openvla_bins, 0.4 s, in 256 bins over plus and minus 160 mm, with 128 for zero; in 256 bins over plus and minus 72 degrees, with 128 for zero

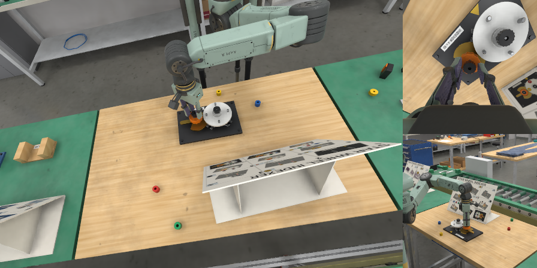R -27 -82 724, 14 48 87, 81 45 -38, 33. Base. Camera 674, -14 -48 -86

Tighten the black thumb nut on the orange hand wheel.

128 128 128 116 85 48 71 128 128 128
